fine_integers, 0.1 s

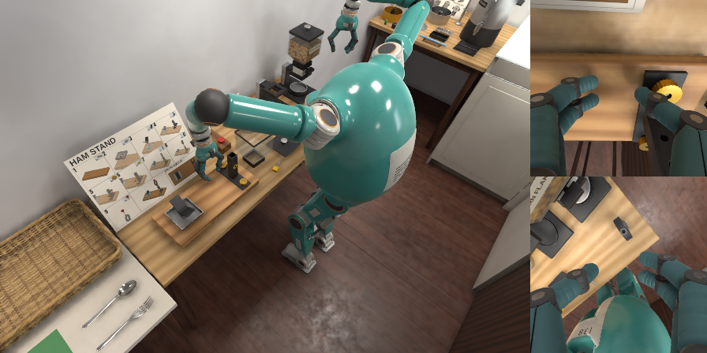R 278 -297 321, 1 1 -100, -64 -77 -2, 44, tips 0 -31 145, 12 30 147, -12 30 147. L 320 413 58, -18 -1 -98, 0 -100 2, 39, tips 0 26 144, 12 -30 147, -12 -30 147. Base. Camera -353 883 1059, 40 -47 -79, -73 -69 4
27775,-29716,32115,-29449,10554,-173,4353,0,-3085,14529,1152,3002,14682,-1152,2954,14679,31982,41308,5823,31139,-56,-2792,3884,0,2626,14442,1152,-2968,14652,-1151,-2968,14652,0,0,0

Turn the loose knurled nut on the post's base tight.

27780,-29719,32111,-29449,10551,-169,4360,0,-3137,14527,1152,3002,14688,-1152,2936,14685,33162,40999,5723,31151,-35,-2798,4185,0,2926,14541,1151,-3003,14658,-1151,-3003,14658,-7,-11,1
